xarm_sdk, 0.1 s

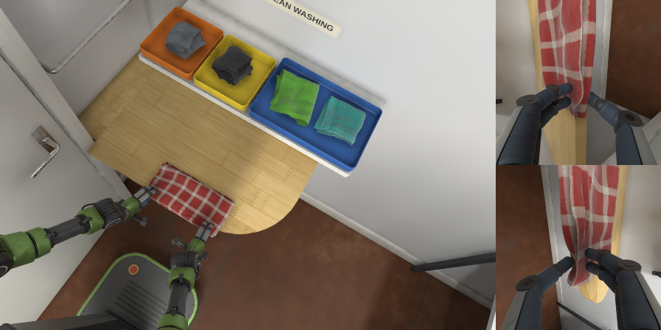R 417 -116 0, 85 9 -52, 52 6 85, 17, tips 0 -16 145, 12 18 147, -12 18 147. L 418 128 1, 84 -15 -53, -52 9 -85, 18, tips 0 18 145, 12 -17 147, -12 -18 147. Base. Camera 208 -242 1284, 37 9 -93, 50 -86 11
right.set_servo_cartesian([416.5, -116.4, 0.1, 121.6, 0.0, 96.1])
right.set_gripper_position(112)
right.move_thumb(0.0, -16.0, 145.3)
right.move_index(11.5, 17.6, 146.7)
right.move_middle(-11.5, 17.8, 146.7)
left.set_servo_cartesian([417.9, 128.3, 1.1, -121.7, 0.1, -100.1])
left.set_gripper_position(124)
left.move_thumb(0.0, 17.9, 145.3)
left.move_index(11.5, -17.2, 146.8)
left.move_middle(-11.5, -18.1, 146.7)
base.move(0.0, 0.0, 0.0)

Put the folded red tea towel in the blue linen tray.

right.set_servo_cartesian([418.8, -116.8, 5.7, 125.5, 0.2, 96.1])
right.set_gripper_position(56)
right.move_thumb(0.0, -12.0, 145.3)
right.move_index(11.5, 12.6, 146.7)
right.move_middle(-11.5, 12.8, 146.7)
left.set_servo_cartesian([419.2, 128.5, 6.6, -125.4, 0.0, -100.1])
left.set_gripper_position(67)
left.move_thumb(0.0, 13.3, 145.3)
left.move_index(11.5, -11.7, 146.8)
left.move_middle(-11.5, -13.1, 146.7)
base.move(0.0, 0.1, 0.0)
